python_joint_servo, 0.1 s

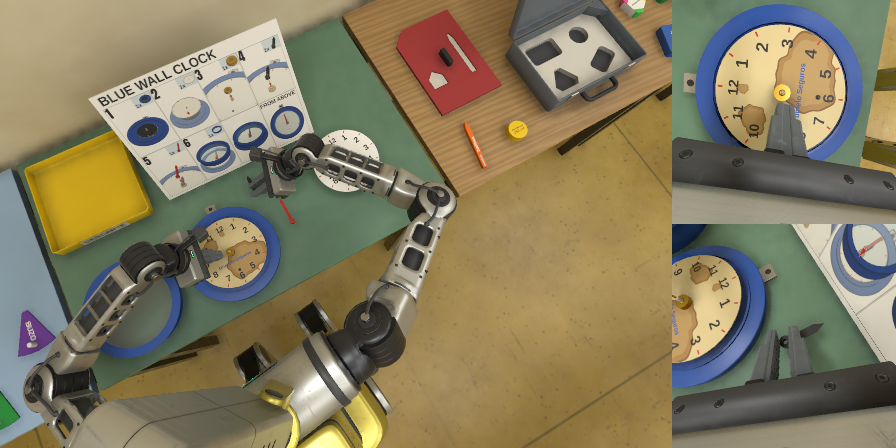R joints 53 62 -57 100 -77 57 -44, 485 -202 42, 26 66 -71, 93 -37 0, 12. L joints 72 22 -71 104 -96 83 -24, 390 -38 66, -4 -41 -91, -98 20 -4, 0. Torso joints 313. Base. Camera 112 -181 961, 19 -14 -97, -59 -81 0
right.servo_j([0.922, 1.091, -0.990, 1.754, -1.337, 0.990, -0.760])
right.gripper.move(0.012)
left.servo_j([1.249, 0.380, -1.233, 1.820, -1.684, 1.441, -0.419])
left.gripper.move(0.000)
torso.move(0.313)
base.move(0.000, 0.000, 0.000)

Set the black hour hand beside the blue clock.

right.servo_j([0.885, 1.079, -1.002, 1.736, -1.352, 0.953, -0.790])
right.gripper.move(0.000)
left.servo_j([1.323, 0.282, -1.288, 1.747, -1.686, 1.539, -0.441])
